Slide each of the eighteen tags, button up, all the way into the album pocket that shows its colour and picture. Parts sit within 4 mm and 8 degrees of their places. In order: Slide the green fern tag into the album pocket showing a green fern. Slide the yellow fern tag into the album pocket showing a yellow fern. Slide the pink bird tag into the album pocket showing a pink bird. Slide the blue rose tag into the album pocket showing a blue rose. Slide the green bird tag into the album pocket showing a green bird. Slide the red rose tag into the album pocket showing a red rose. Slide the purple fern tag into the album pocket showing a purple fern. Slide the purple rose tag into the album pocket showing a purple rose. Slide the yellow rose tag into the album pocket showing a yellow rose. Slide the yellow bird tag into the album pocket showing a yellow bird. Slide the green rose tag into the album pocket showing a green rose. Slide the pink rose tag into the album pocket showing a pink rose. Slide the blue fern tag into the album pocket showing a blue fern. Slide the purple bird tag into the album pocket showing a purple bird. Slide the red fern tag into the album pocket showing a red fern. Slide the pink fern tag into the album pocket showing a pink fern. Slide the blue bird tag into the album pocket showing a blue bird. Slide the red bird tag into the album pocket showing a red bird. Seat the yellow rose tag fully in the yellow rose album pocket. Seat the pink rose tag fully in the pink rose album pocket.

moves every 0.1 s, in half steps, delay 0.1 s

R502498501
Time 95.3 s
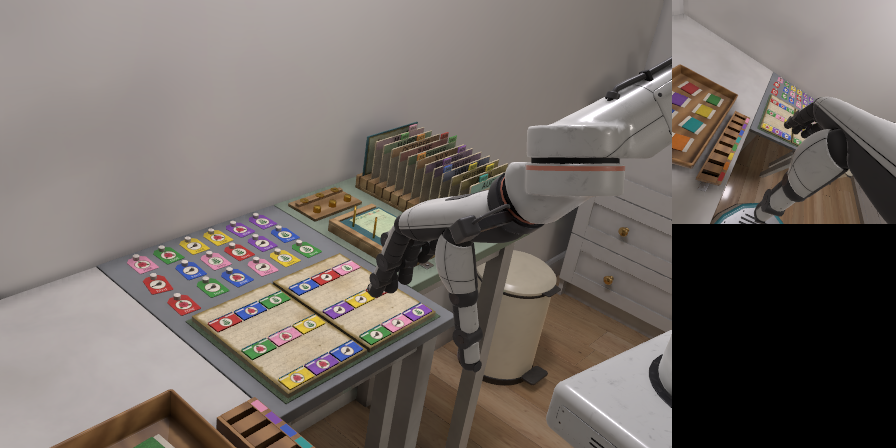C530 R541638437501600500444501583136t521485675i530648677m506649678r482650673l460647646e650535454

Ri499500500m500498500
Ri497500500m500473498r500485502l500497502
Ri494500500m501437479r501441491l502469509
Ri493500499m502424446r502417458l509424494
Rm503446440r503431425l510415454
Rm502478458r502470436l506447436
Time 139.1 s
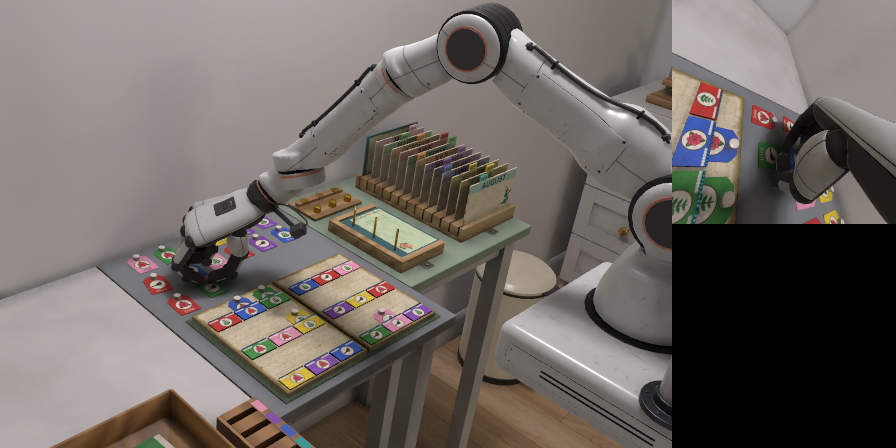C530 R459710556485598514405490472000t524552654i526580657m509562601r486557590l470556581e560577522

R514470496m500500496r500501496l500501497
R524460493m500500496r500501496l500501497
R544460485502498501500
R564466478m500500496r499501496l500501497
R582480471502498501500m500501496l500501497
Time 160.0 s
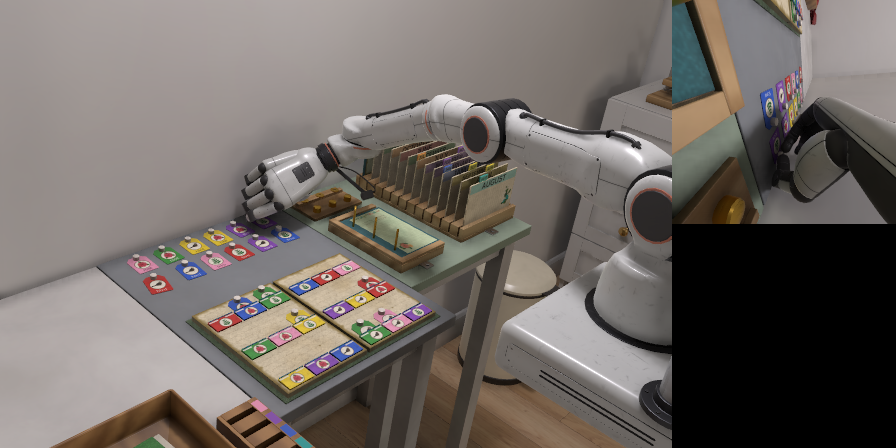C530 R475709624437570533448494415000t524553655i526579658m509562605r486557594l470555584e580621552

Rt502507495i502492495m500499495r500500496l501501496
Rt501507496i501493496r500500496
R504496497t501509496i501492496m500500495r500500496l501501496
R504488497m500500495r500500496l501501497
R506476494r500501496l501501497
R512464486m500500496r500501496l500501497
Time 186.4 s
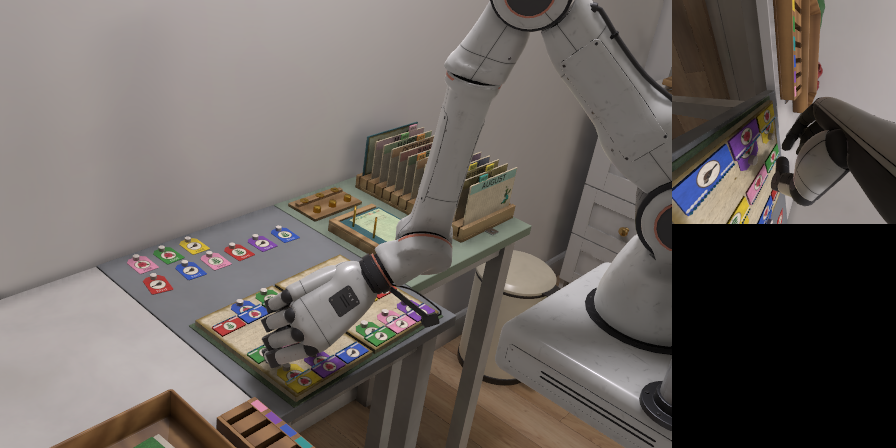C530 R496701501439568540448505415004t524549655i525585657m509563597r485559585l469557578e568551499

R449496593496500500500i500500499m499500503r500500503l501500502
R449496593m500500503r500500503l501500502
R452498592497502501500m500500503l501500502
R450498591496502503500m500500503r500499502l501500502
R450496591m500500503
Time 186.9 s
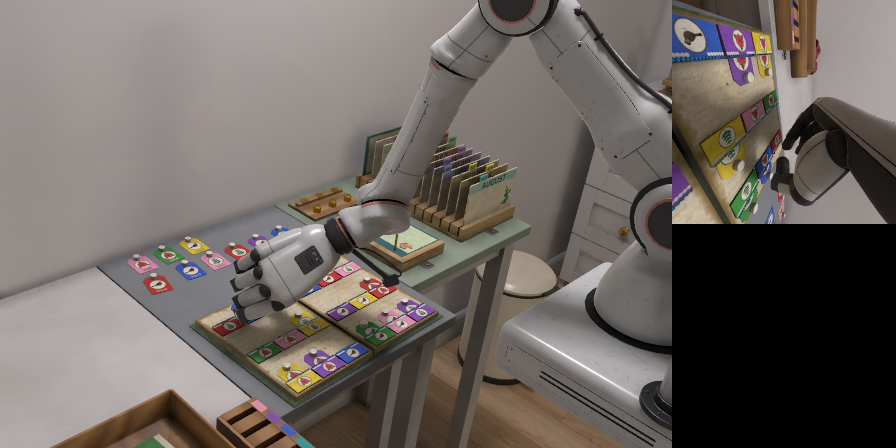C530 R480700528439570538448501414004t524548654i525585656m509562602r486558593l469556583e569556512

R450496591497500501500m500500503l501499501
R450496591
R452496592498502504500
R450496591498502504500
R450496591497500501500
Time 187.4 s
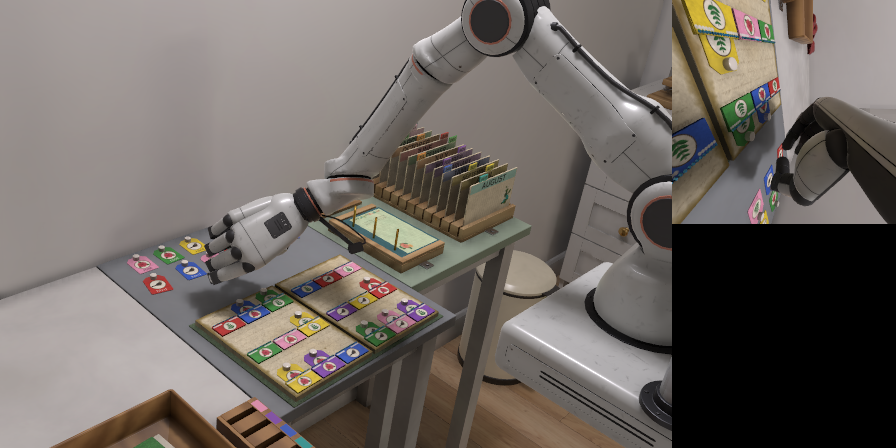C530 R466700553438570536448498415004t524548654i525585656m509562605r486557594l470555584e567567523

R450496591497500501500
R452496592498502504500
R450498591498502504500
R452500588
R455508578498500504500
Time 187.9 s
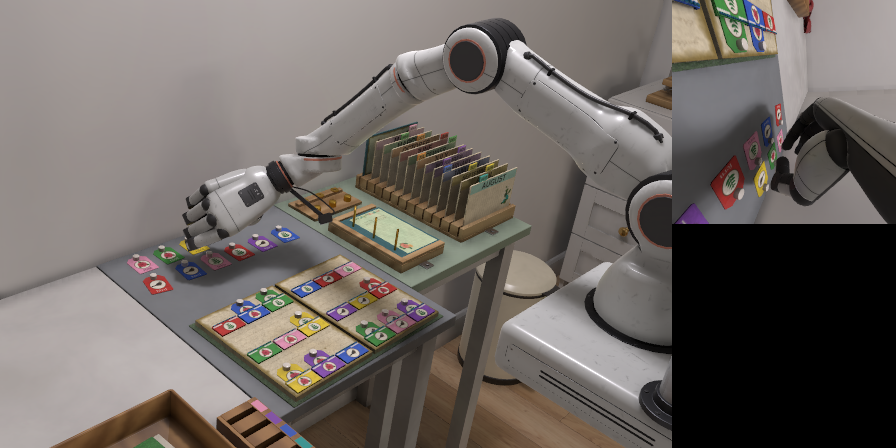C530 R451700578438571534448495415004t524548654i525585656m509562605r486557594l470555584e565584533

R463518569
R475528546
R487530525501502503500
R493526510
R496516503
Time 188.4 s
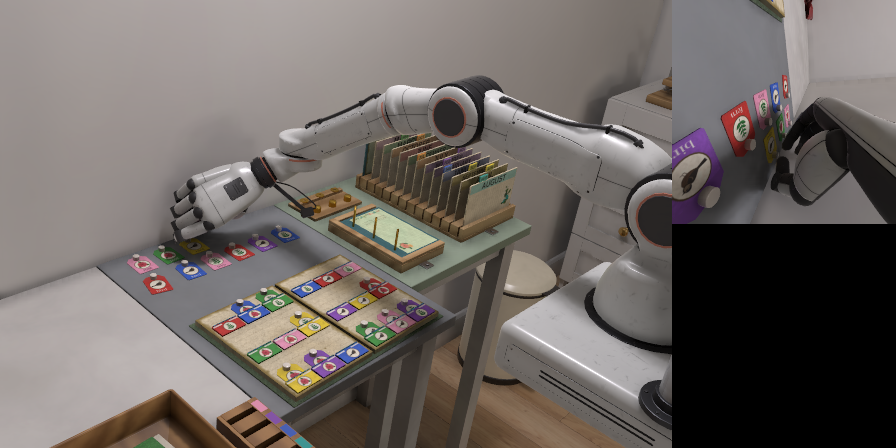C530 R443707592438571533448494415004t524548654i525585656m509562605r486557594l470555584e564609539

R500506500
hold
hold
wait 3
R502498496
hold
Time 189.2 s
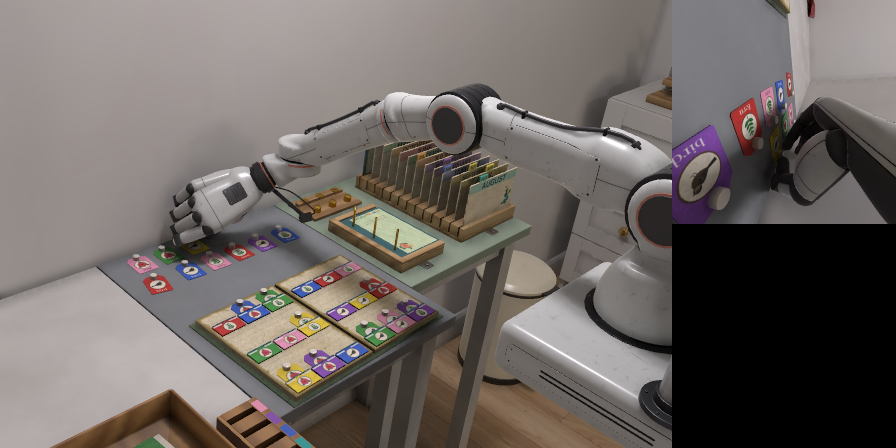C530 R443709593437570534447494415004t524548654i525585656m509562605r486557594l470555584e564612539

hold
R503496499
hold
Rt500502500i500498500
Rt501505500i501495500
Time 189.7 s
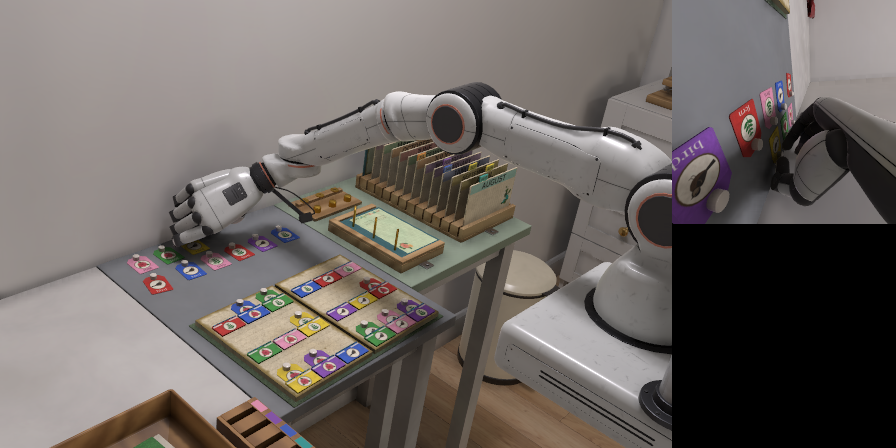C530 R443709592437570534448494415004t524548654i525585656m509562605r486557594l470555584e563612539

R503500499
Rt500504500i500495500
Rt500503500i500495500
Rt500499500i500499500
Rt501504497i501495496m500500498r500501497l500501498
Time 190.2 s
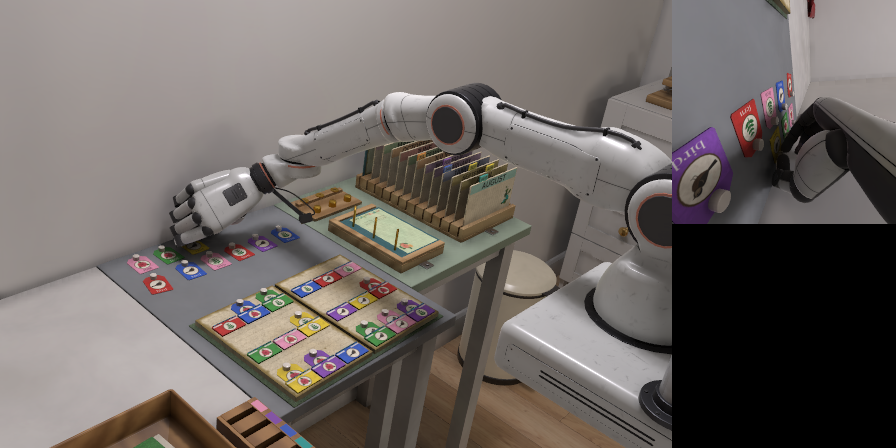C530 R443709592437570534448494415000t524553655i526580658m509562605r486557594l470555584e563612539

Rt501508495i502491494m500500495r500500496l501500496
Rt501511494i502490494r500500496l501501496
Rm500500495r500500496l501501496
Rt501512495i502489495m500500496r500500496l501501496
R503490499m500500496r500501496
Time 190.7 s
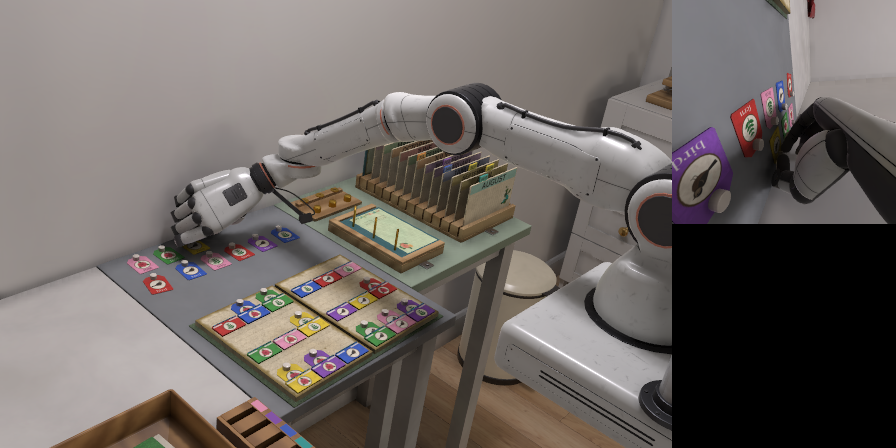C530 R443709592437570534448494415000t525552654i526579656m509562599r486557588l470557579e563612539

R505482498m500500496r500501496l500501497
R512468495i502489494m500500496r500501496l500501497
R521462491m500500496r500501496l500501497
R539458483m500500496r500501497l500501497
R563466473503498499500
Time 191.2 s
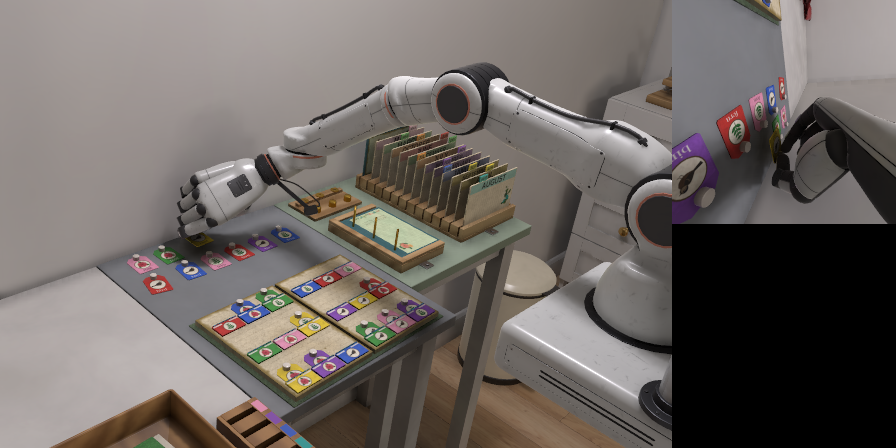C530 R446702591437570534447494415000t524553655i526579657m509562592r486558582l470558574e564603539

R579478463m500502498r499502498l500501499
R588490459503498499500
R591496458
R593498459502498501500r500502499
R591500458502496501500
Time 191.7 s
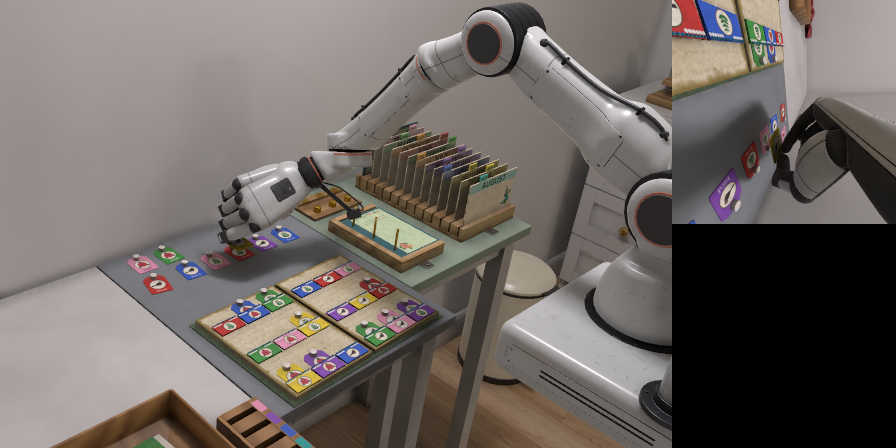C530 R469698581436568536448496415000t524553655i526579657m509564589r486560580l469559572e572579537

R593502459
R591500458501498498500
R594500458501498498500
R591500458503498499500
R592500461502498501500
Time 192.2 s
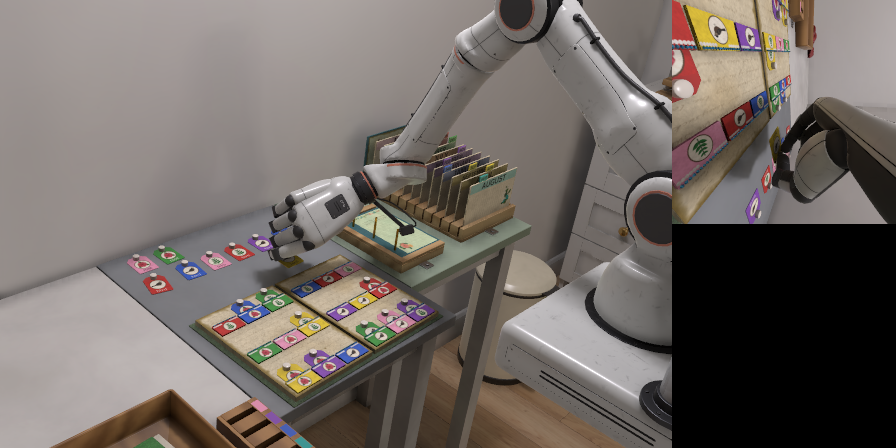C530 R494698570435567536450498414000t524553655i526579657m509564589r486561579l469559572e581565536

R593502459
R590504460501498498500
R573510467501498498500
R557516474
R535520485
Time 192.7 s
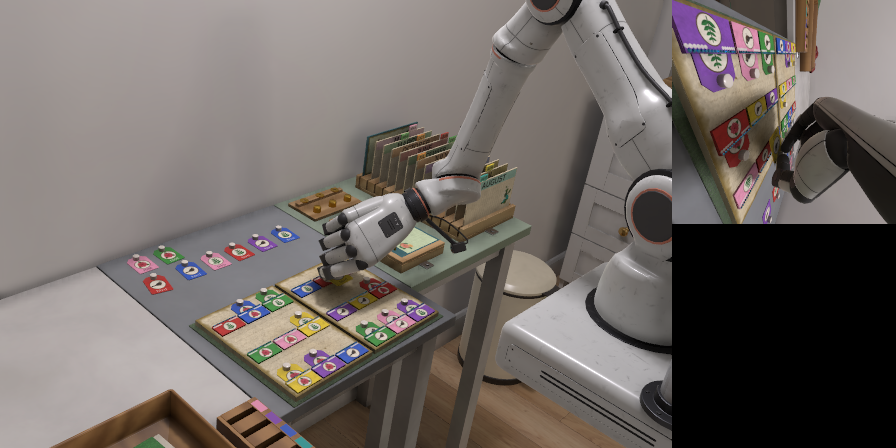C530 R515699560434566536451499413000t524553655i526579657m509564589r486561579l469559572e591558536

R518520492
hold
R503504499
hold
hold
R500504496503504499500
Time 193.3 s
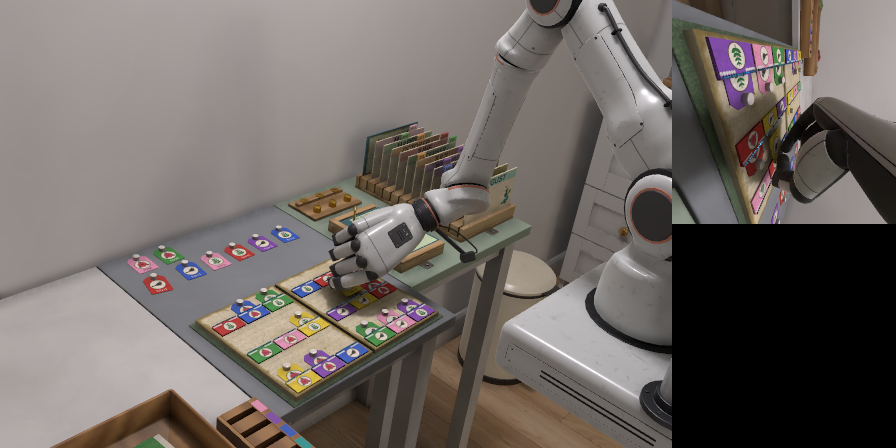C530 R520703558435567536451499413000t524553655i526579657m509564589r486561579l469559572e592559538

R498510495503506499500
R502508492501504498500
R507502492
R512498491498502499500
R516498488
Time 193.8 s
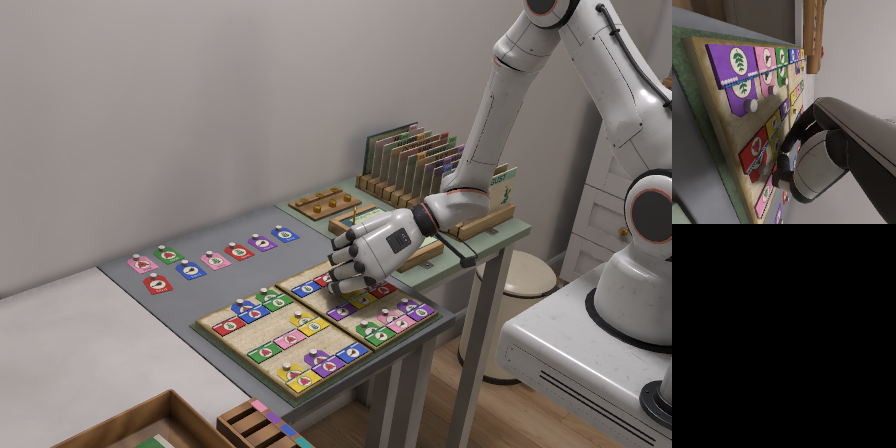C530 R520705557436567539448500414000t525553655i526579657m509564589r486561579l469559572e591559538

R518500484499500497500
R516500484497498496500
R515498485
R513498489
R509498491
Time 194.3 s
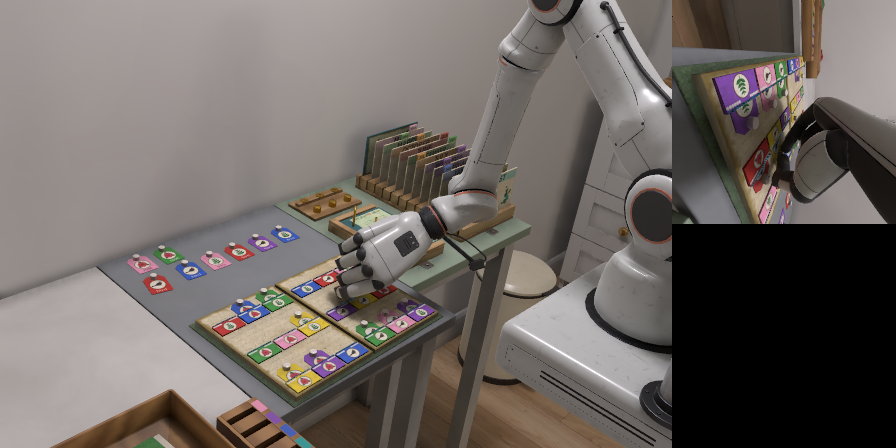C530 R524705554438569537448500414000t525553655i526579657m509564589r486561579l469559572e592558537

R506498494
hold
hold
Rt501509495i501492496
R501496498t500503499i500497499
Rt500499500i500501500
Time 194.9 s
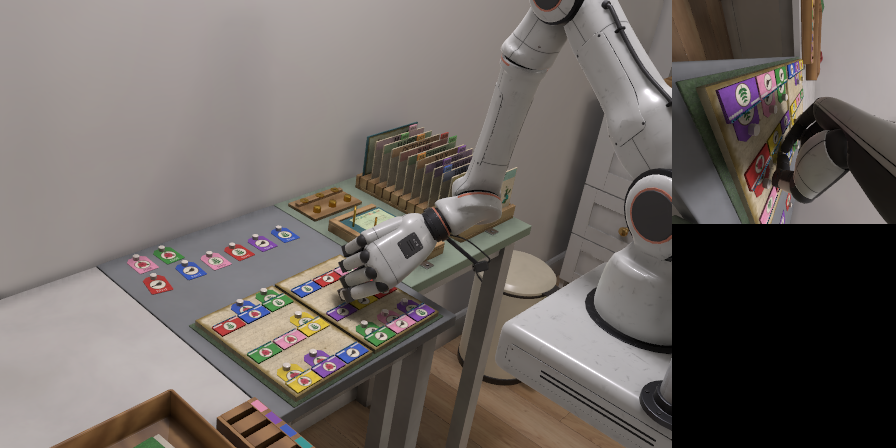C530 R525705552438569537448500414000t525553655i526579657m509564589r486561579l469559572e592558537

R500494500t500498500
R496488503t500497500i500503500
R486482504t500496500i499505500m500499505r500499502l500499502
R466480509m500498510r500499505l500499505
R446482516m500497511r500498505l500498505
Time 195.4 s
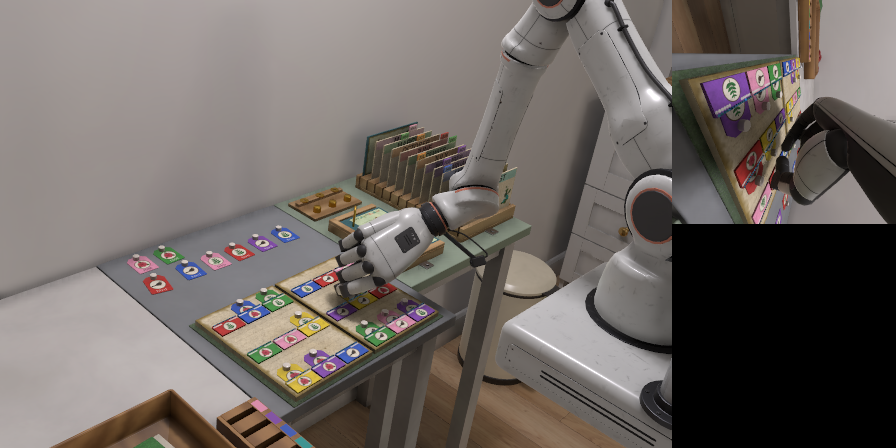C530 R523703553438569537448500414002t524550655i526582657m509564591r486561580l469559573e592556535

R426486523499502502500m499499508r500497509l501497508
R412492527497502501500m499499505r500499506
R405496528497500501500m500500503r499501505l501499505
R404496530m500501503r500500503
R408496527499500502500l501500502
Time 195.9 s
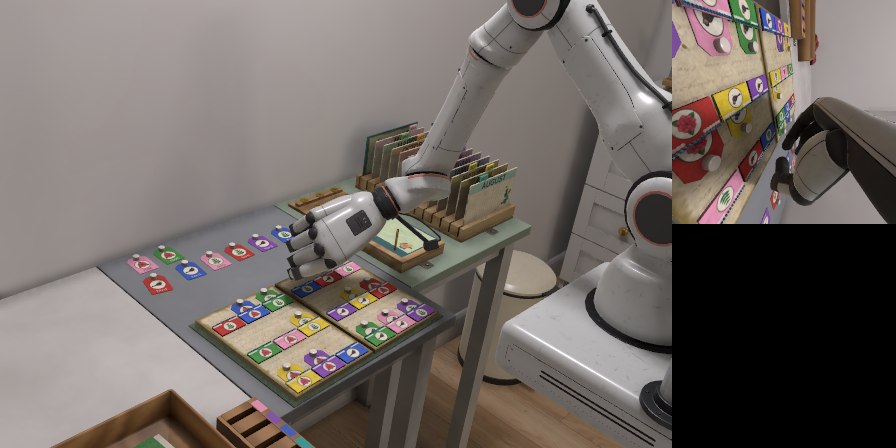C530 R502700560438570537448499415004t524548655i525585657m509561603r486559590l469556583e584559532

R406496531r500499502
R407498529499500502500r500499502
R407498529498500504500
R404498530
R405498533499500502500
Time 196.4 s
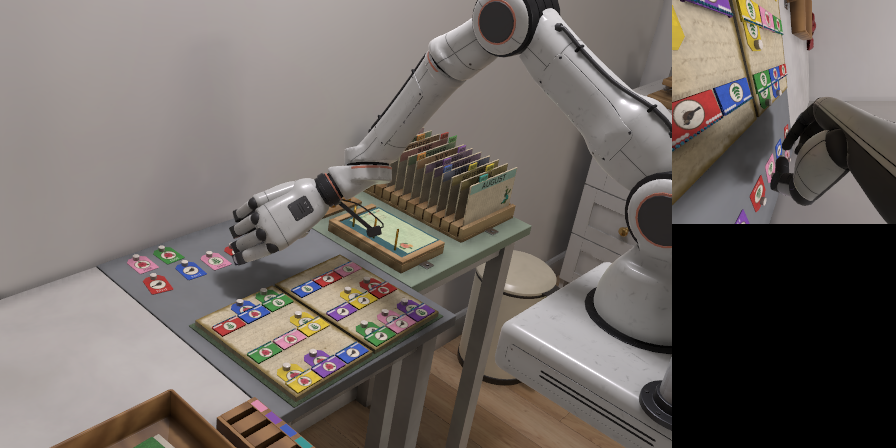C530 R473700568438570535448497415004t524548655i525585657m509562605r486557594l470555585e573569532

R406498531499500502500
R409498530
R407498529498502504500
R408500532
R417510528499500502500
